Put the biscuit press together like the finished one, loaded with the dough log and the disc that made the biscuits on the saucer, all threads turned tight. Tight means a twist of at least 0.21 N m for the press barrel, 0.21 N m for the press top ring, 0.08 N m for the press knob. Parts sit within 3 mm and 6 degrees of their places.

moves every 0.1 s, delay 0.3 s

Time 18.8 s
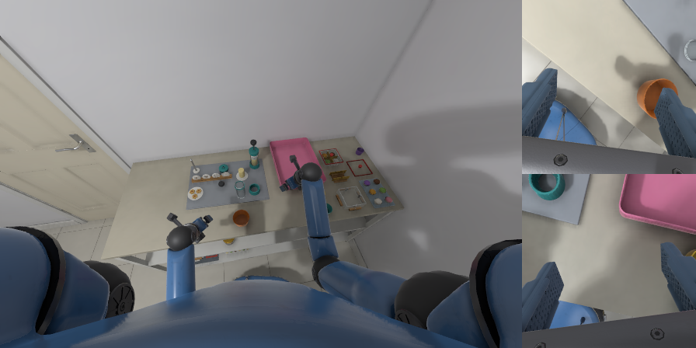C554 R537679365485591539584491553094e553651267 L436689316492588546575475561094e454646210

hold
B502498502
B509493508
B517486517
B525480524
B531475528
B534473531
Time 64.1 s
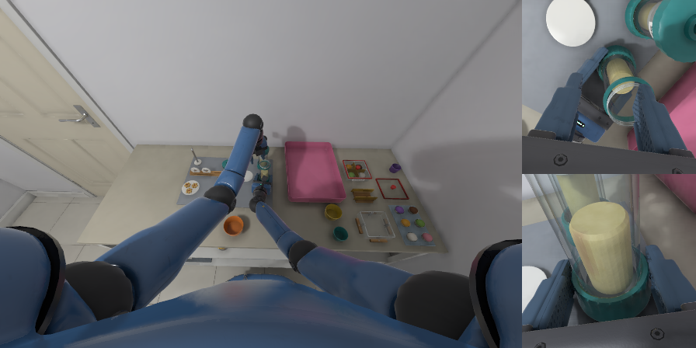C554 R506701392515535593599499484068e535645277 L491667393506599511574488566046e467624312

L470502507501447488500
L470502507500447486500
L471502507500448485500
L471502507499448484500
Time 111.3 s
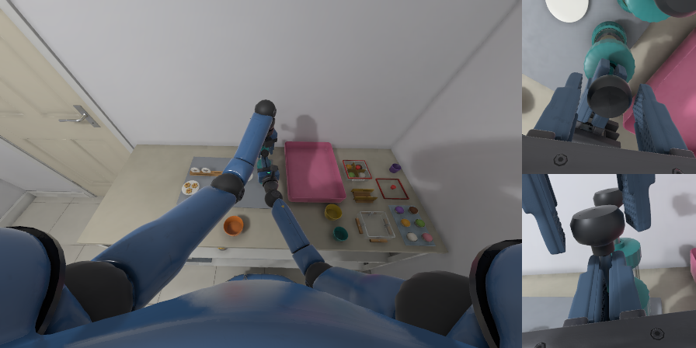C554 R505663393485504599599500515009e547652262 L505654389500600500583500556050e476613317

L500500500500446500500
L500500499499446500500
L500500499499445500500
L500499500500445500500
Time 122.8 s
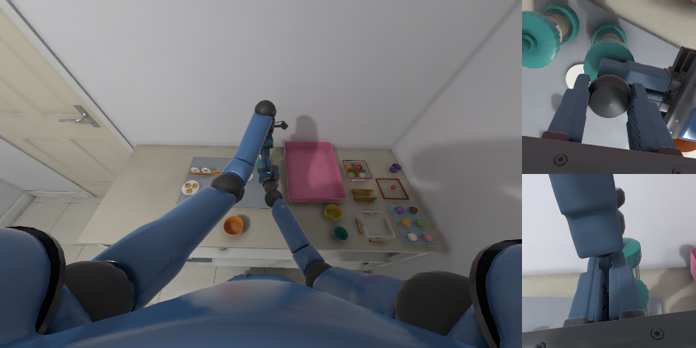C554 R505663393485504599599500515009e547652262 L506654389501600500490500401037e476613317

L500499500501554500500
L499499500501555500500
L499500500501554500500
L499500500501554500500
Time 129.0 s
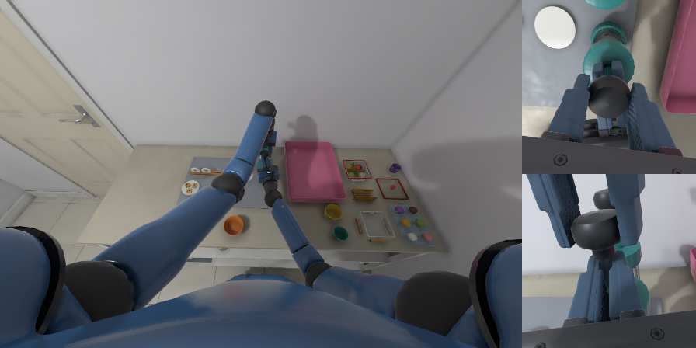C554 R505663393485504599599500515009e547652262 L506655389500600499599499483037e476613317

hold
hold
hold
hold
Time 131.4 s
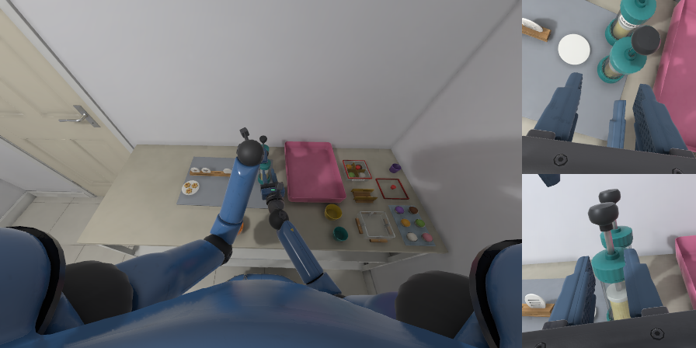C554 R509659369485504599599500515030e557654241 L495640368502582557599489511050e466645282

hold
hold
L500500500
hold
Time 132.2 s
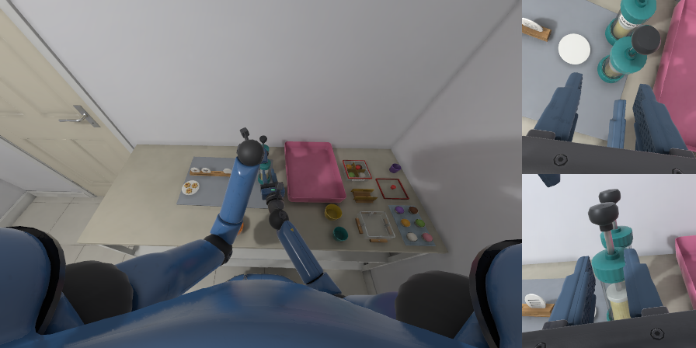C554 R509659369485504599599500515030e557654241 L495640368502582557599490511050e466645282

done
